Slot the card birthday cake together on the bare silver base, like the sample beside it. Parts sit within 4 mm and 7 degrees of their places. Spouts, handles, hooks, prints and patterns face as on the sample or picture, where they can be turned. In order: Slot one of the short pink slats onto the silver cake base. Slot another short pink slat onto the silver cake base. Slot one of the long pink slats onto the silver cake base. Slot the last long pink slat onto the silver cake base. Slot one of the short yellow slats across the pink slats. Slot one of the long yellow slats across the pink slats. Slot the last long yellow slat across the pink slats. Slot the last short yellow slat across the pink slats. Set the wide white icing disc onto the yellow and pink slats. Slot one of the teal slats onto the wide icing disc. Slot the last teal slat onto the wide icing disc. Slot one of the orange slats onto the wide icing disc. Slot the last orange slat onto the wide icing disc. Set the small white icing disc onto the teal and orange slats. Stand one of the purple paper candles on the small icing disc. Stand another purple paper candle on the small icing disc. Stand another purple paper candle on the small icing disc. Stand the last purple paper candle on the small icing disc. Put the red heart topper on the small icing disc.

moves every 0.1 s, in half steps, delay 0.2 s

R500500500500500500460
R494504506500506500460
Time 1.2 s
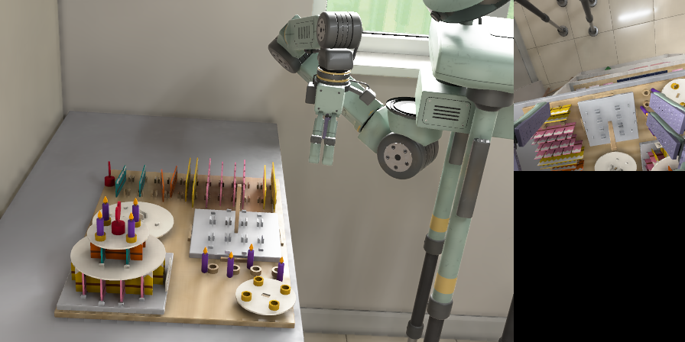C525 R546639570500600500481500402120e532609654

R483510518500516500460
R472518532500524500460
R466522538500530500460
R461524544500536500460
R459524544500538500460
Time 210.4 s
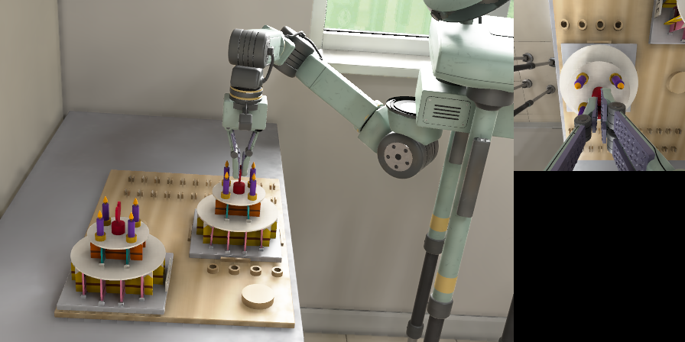C525 R504650568500600500400500498003e529612652

R500500500
hold
hold
hold
R500500500500500500510
R500500500500500500504
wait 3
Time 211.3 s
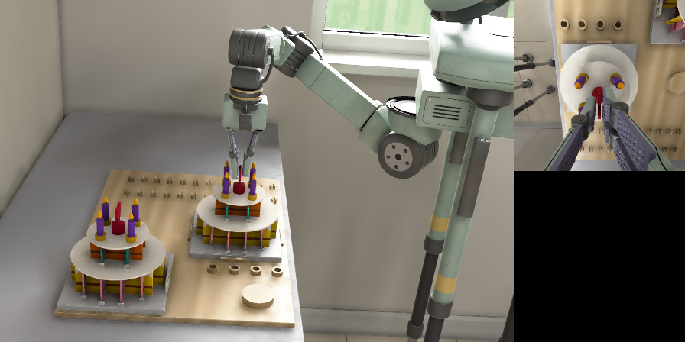C525 R505650568500600500400500498010e529612652

hold
R500482500
R500462500502500499540
R502442499502500499540
R500428500500500500540
R500424500500500500540
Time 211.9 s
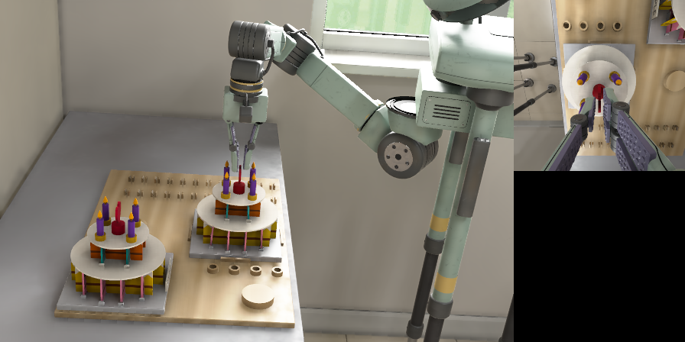C525 R505645568500600500400500498012e530610651

R500430500500500500537
R500444500
R500464500
R500484500
hold
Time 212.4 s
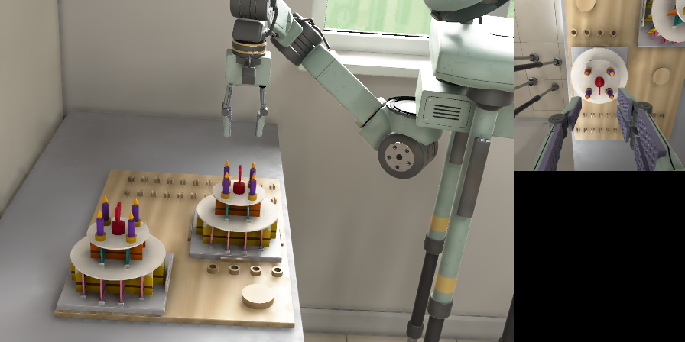C525 R505626568500600500400500498058e532602646

R500500500
hold
hold
hold
hold
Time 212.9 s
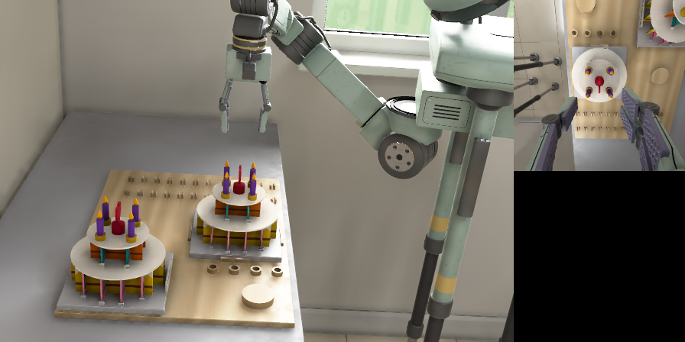C525 R505625568500600500400500498060e533602646

hold
hold
hold
hold
hold
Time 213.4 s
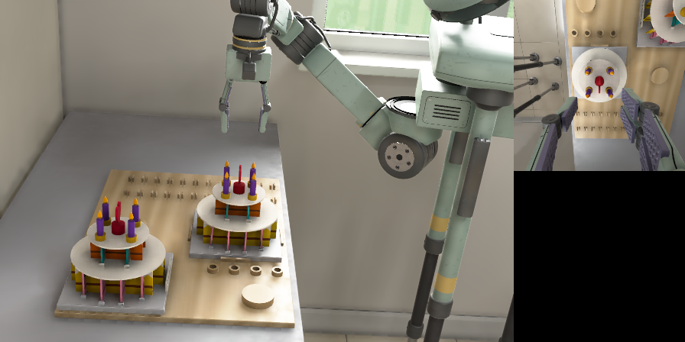C525 R505625568500600500400500498060e533602646

done
